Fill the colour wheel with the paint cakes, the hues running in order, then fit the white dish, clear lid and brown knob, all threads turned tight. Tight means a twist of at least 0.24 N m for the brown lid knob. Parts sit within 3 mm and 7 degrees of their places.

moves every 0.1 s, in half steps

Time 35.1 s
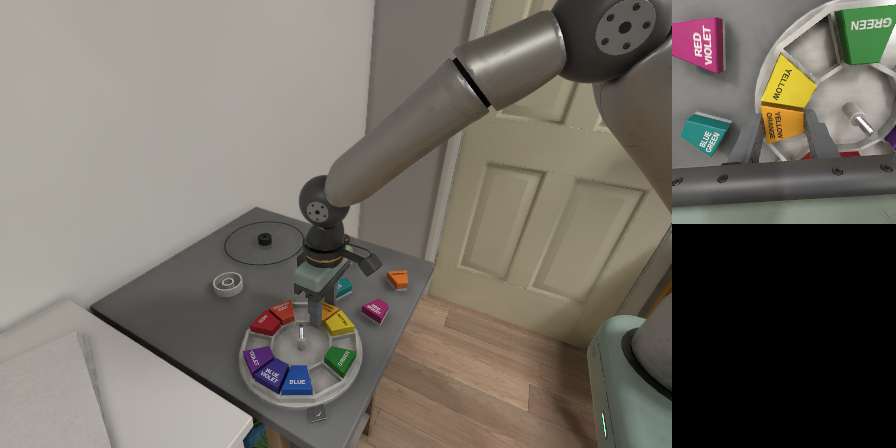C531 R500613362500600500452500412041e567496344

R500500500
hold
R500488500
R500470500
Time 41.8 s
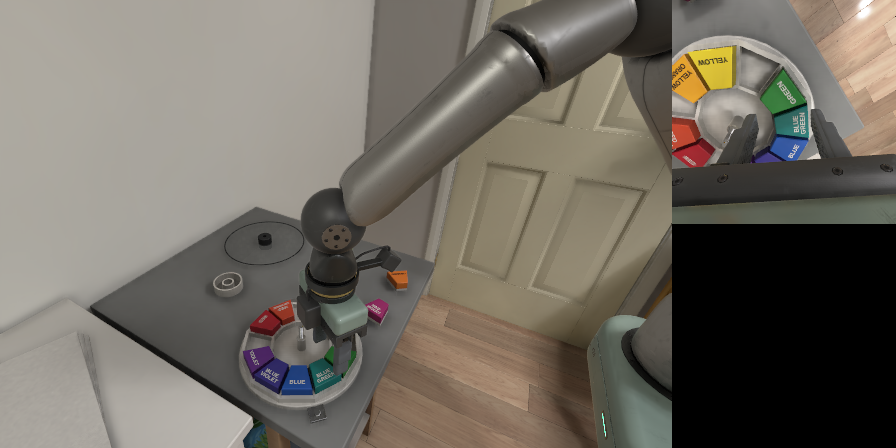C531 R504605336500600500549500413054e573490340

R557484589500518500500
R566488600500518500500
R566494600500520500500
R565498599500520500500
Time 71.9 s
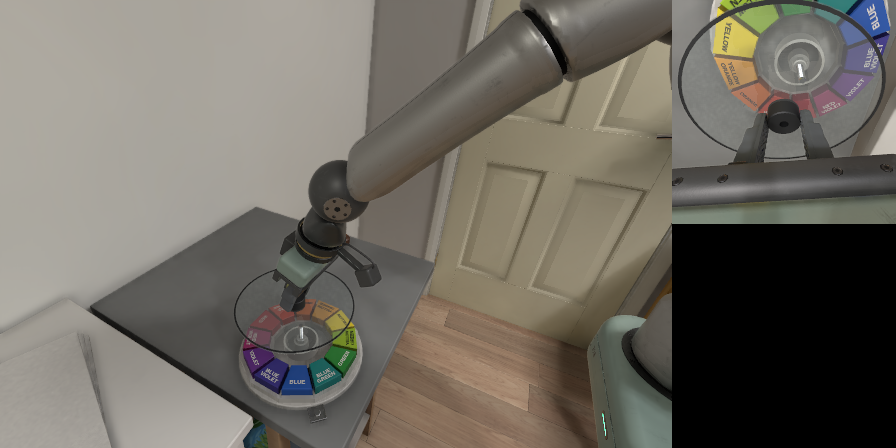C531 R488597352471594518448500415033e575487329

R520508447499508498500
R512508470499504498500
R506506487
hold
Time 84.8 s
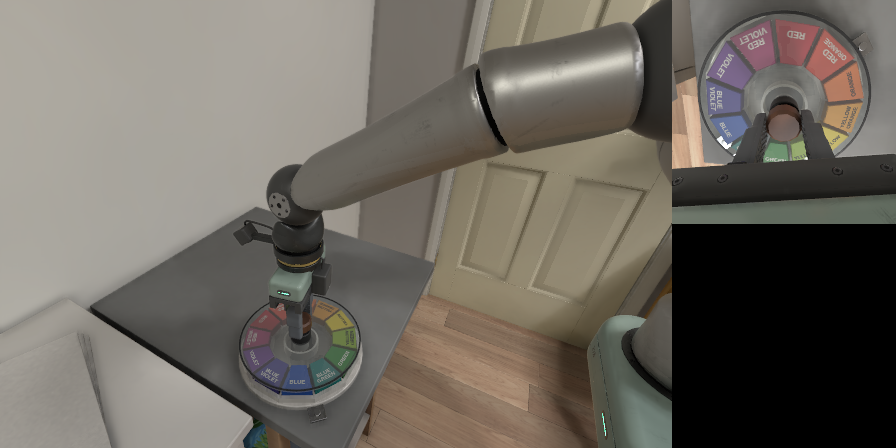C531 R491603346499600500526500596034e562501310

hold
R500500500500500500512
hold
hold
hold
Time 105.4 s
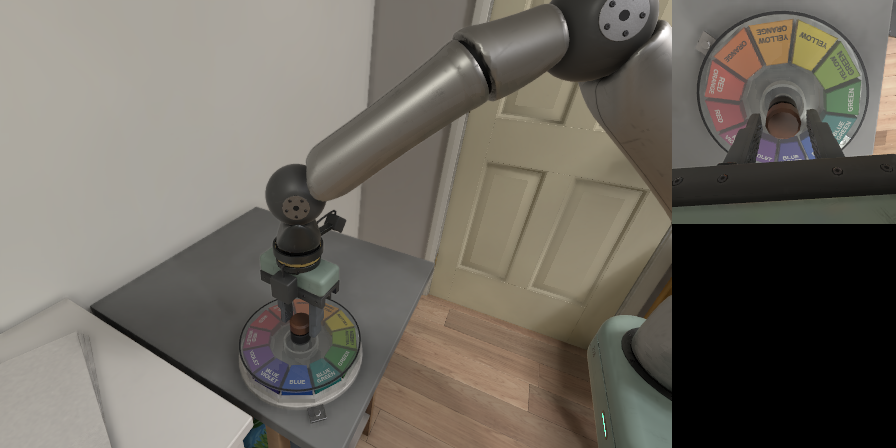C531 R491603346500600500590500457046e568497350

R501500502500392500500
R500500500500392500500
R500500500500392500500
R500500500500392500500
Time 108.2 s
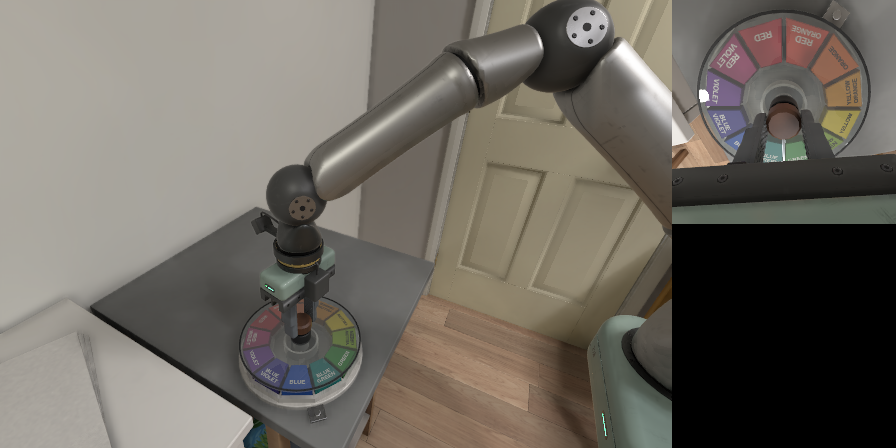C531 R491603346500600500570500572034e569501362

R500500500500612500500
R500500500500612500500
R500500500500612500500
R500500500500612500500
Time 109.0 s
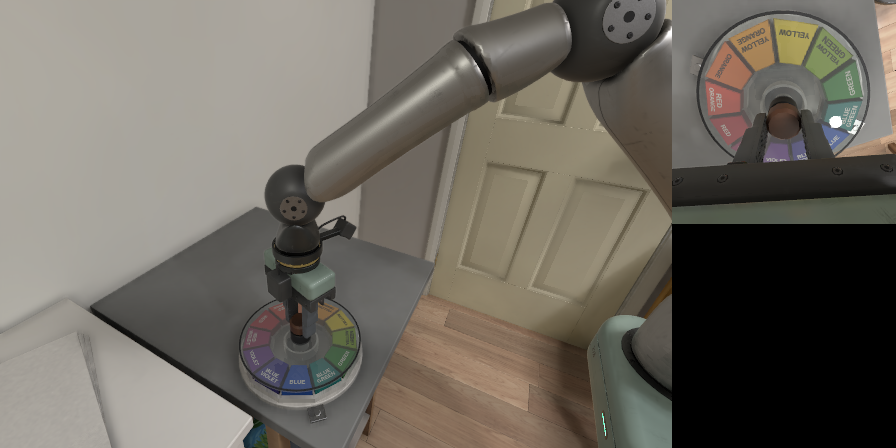C531 R491603346500600500569500428034e567496346

R500500500502612499500
R500500500502612499500
R502500499500610500500
R502500499500610500500
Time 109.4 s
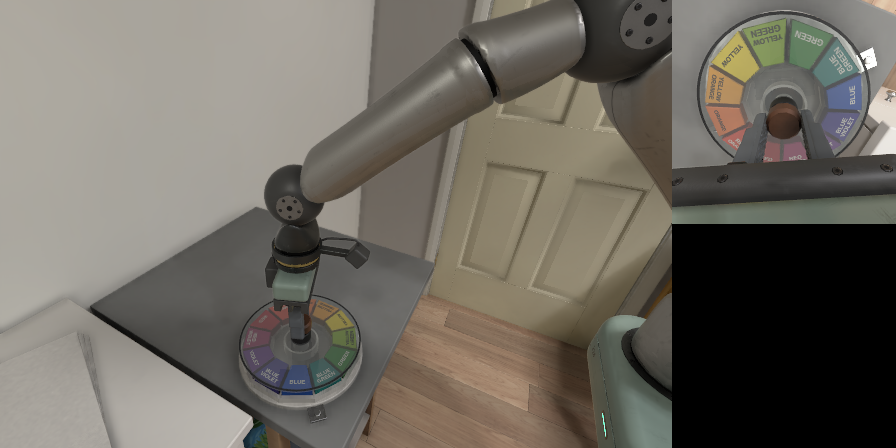C531 R491603346500600500480500402034e566495339

R502500499500612500500
R502500499500612500500
R502500499500612500500
R502498499500610500500
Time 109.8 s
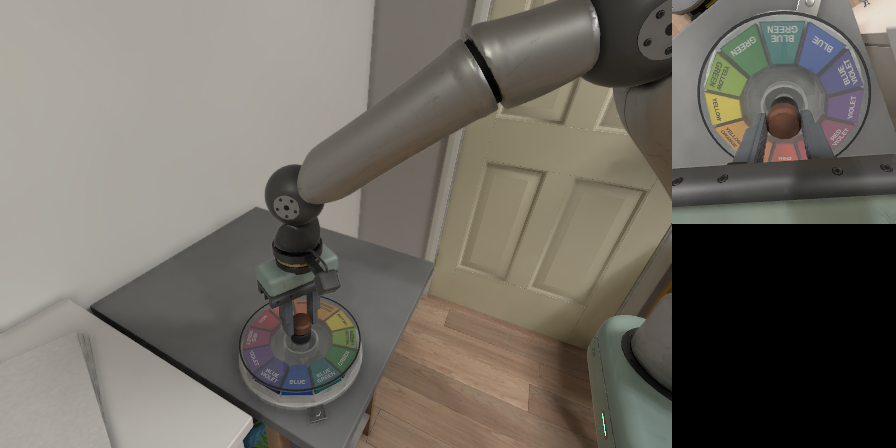C531 R491603346500600500413500451034e566496331

R502498499500610500500
R502498499500612500500
R500498500500612500500
R500498500500612500500
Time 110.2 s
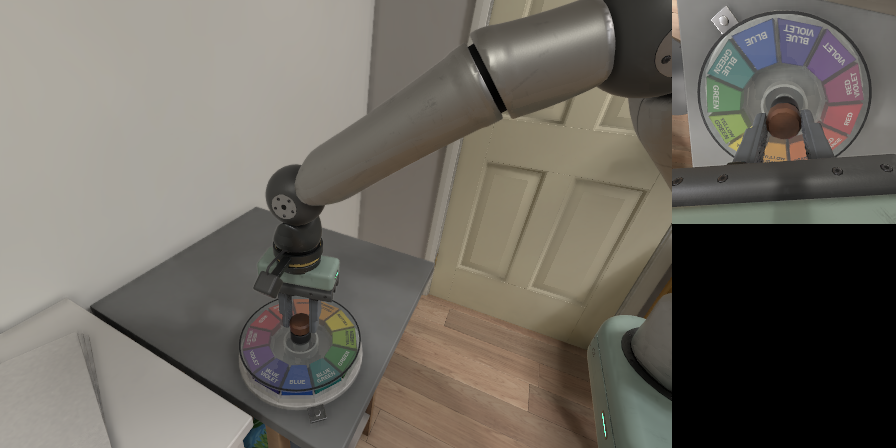C531 R491603346500600500406500534034e564497324

R500498500500612500500
R500498500500610500500
R500498500500610500500
R500498500500598500500
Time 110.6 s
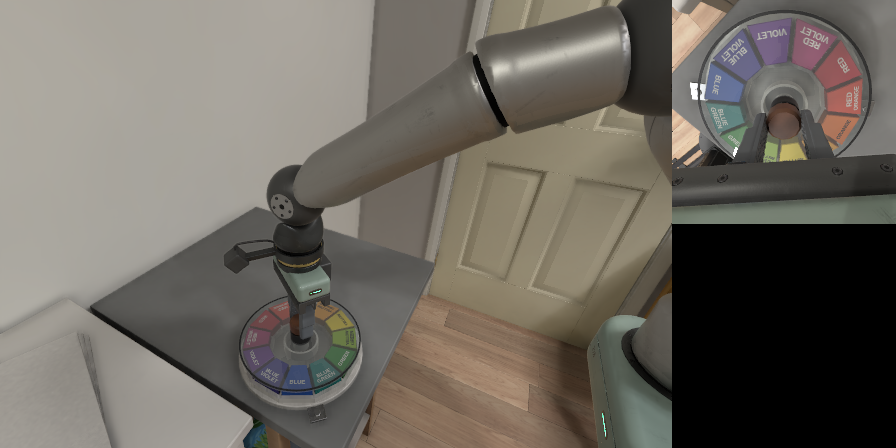C531 R491603346500600500454500589034e563499316

R500498500500576500500
R500498500500554500500
R500498500500540500500
R500498500500532500500
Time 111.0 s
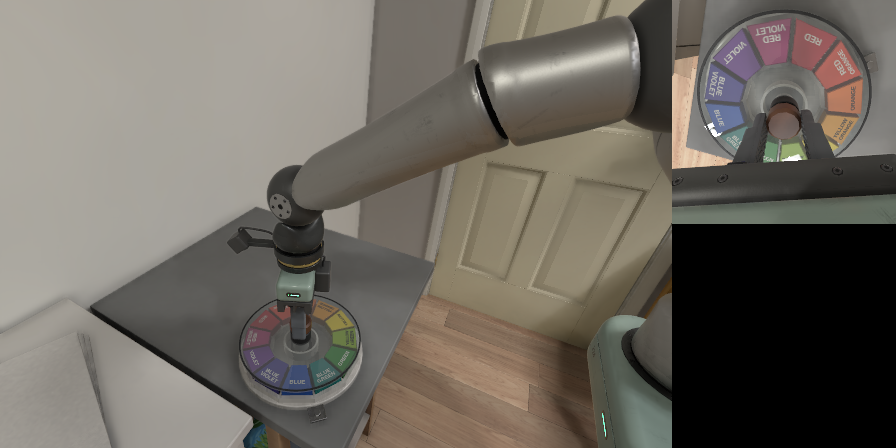C531 R491603346499600500508500600034e563500312

R500498500500530500500
R500498500500522500500
hold
R500498500500506500500
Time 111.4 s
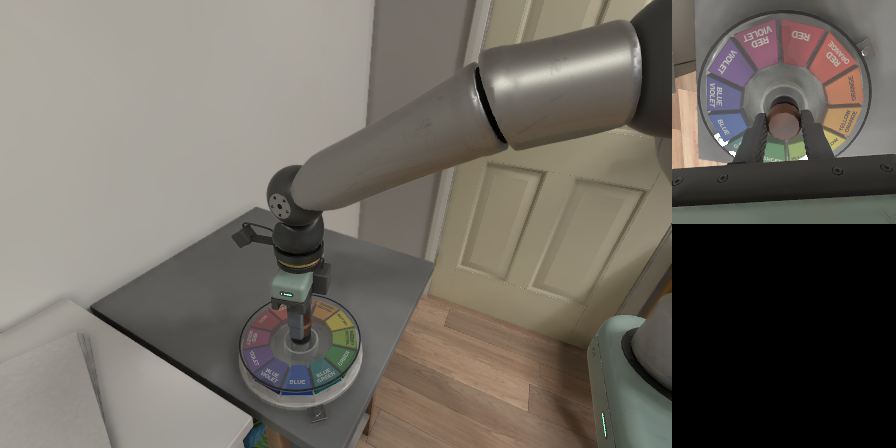C531 R491603346499600500521500598034e563501311

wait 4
R500496500
hold
hold
R500496500500504500540
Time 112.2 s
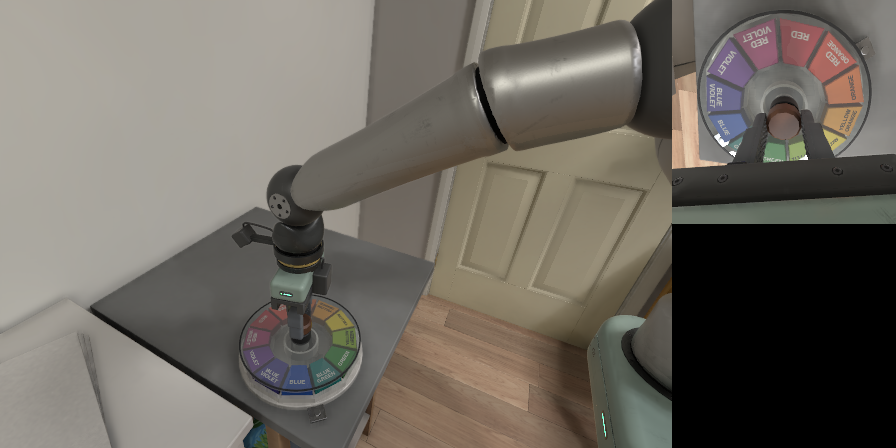C531 R491603346499600500522500598034e562501311

R500496500500502500540
R500496500500502500540
R500500500500502500514
hold
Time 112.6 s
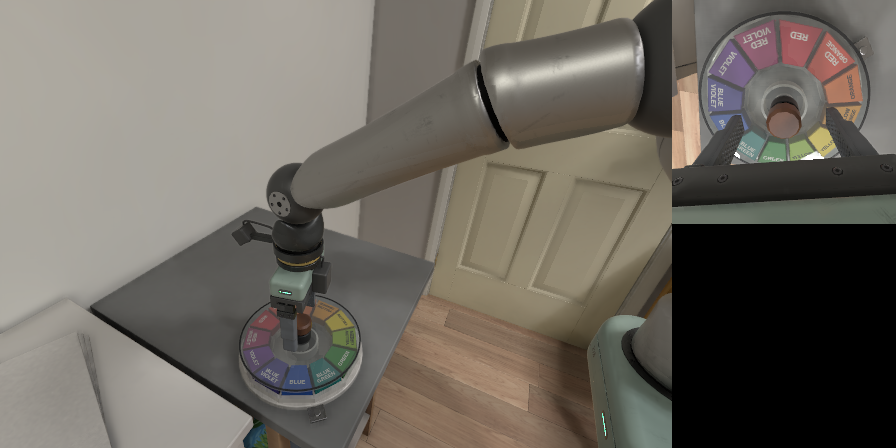C531 R491603346499600500523500597085e563501311

hold
R502488499
R502466499
R506450499500494500500
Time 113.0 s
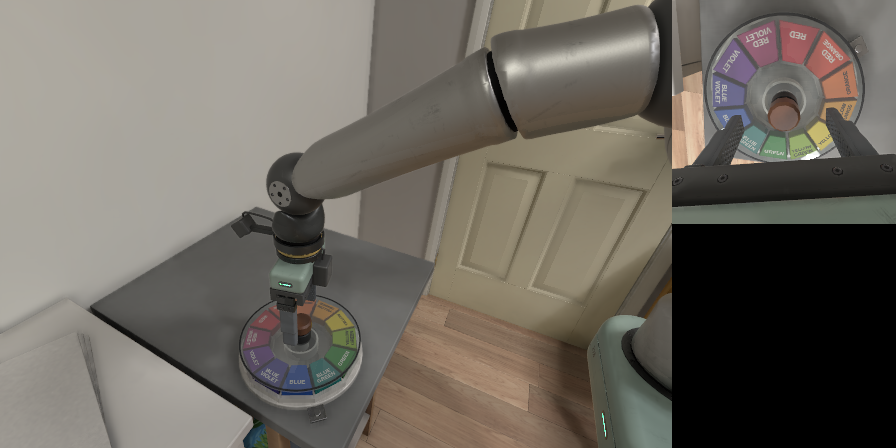C531 R491598346499600500522500597085e564499311

R515448498500484500500
R533444497500470500500
R553430495502452499500
R565422492501440497500
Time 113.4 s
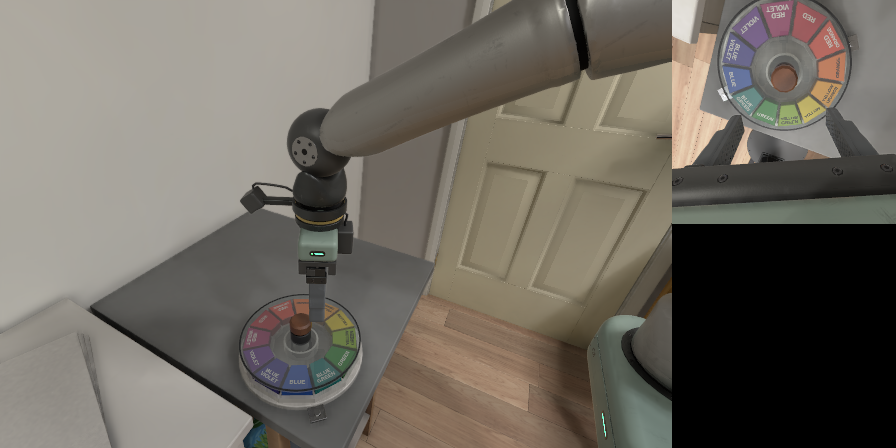C531 R500584345499600500494500600085e574489312

R568426490499436498500
R563438493500442500500
R555452495502450499500
R541470495501460497500
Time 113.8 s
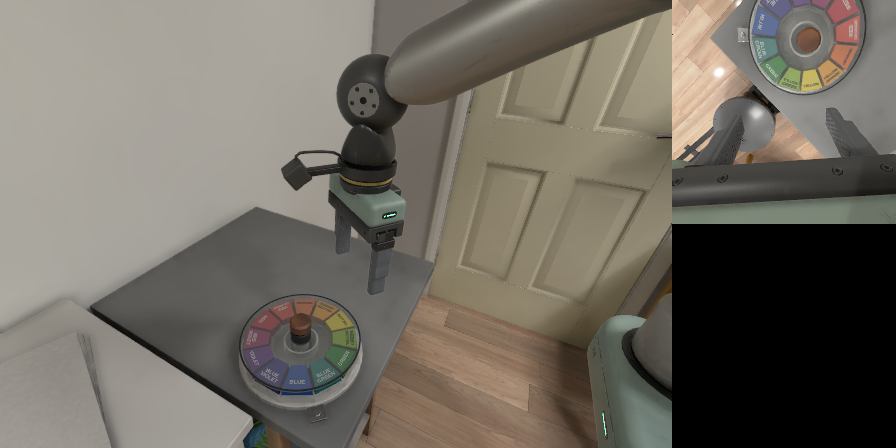C531 R513571343499600500453499588085e591477316

R527488495499474498500
R515498498499486498500
hold
R500500500500500500500
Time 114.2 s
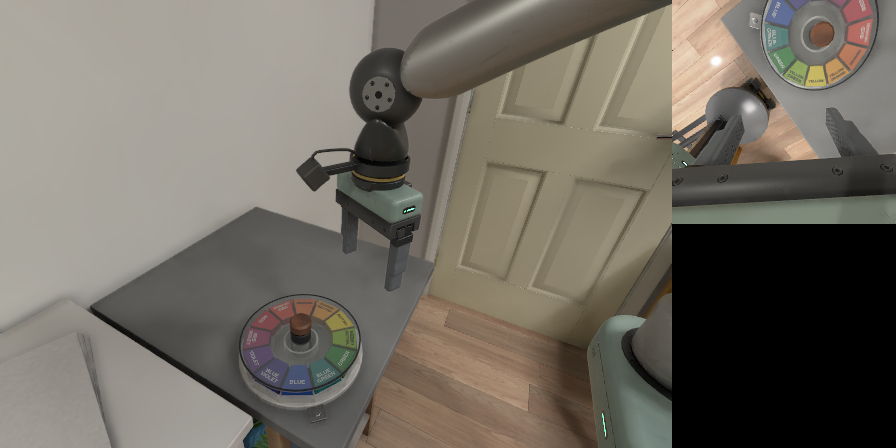C531 R516570343500600500445500583085e595475318

hold
hold
hold
hold
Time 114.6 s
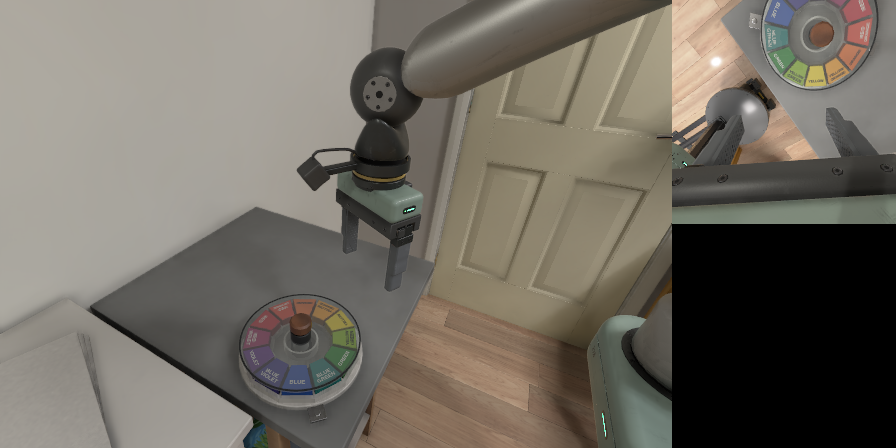C531 R516570343500600500445500584085e595475318

hold
hold
hold
hold
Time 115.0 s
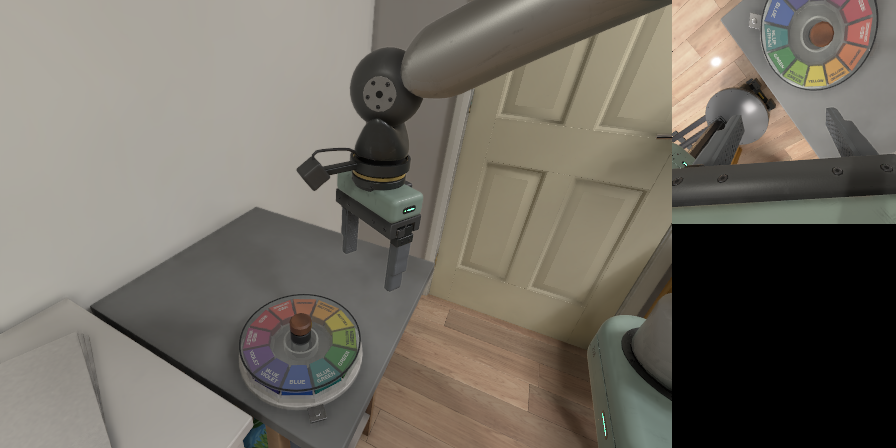C531 R516570343500600500445500584085e595475318

hold
hold
hold
hold
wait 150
done
